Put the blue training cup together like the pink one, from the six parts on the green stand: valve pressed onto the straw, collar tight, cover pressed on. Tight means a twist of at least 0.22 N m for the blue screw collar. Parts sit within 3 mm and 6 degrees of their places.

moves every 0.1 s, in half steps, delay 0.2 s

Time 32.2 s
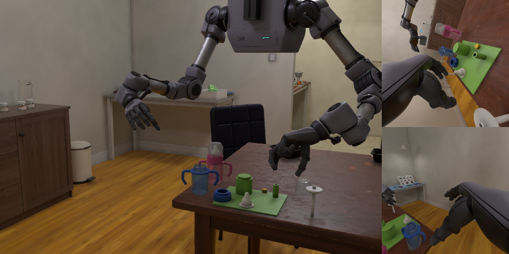C511 R468562567564568464487463408096t515488623i526605624m505606625r484606622l460602603e498539662 L578587515461582459580508440060t515491625i524416625m505416625r489460566l473463560e662525575

L553508470
L530506484501498498500
hold
hold
L500500500
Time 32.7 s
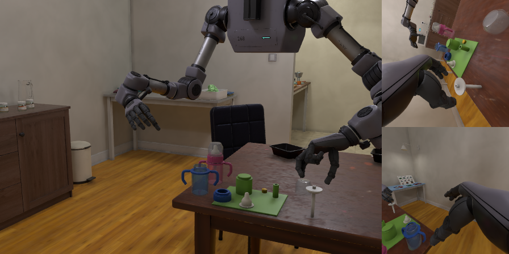C511 R468562567564568464487463408096t515488623i526605624m505606625r484606622l460602603e498539662 L592589507463584461580507441060t515491625i524416625m505416625r489460566l473463560e665522572

hold
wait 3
L498516499
L498532499502502501500
L497538501
L500532500t500499500i500502500m500502500
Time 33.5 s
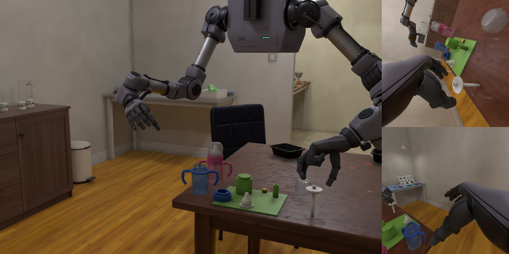C511 R468562567564568464487463408096t515488623i526605624m505606625r484606622l460602603e498539662 L592592507463584461580508440060t515491625i524416625m505416625r489460566l473463560e662524572

L500522500t500496500i500505500m500505500
L500510500t500492500i499508500m500508500
Lt500490500i499510500m500510500
Lt500491500i500505500m500505500
Lt500496500i500505500m500505500
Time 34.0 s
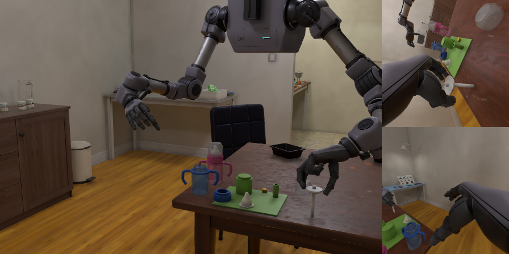C511 R468562567564568464487463408096t515488623i526605624m505606625r484606622l460602603e498539662 L592597507462584461580508440045t515484625i523424625m505424625r489460566l473463560e659527573

Lt501499499i500502499m500501499r500500499l500500499
Lt501499499i500503499r500500497l500500498
Lt501496499i500504499m500502499
Lm500502500r500500497l500500498
Lt500495500l500499498
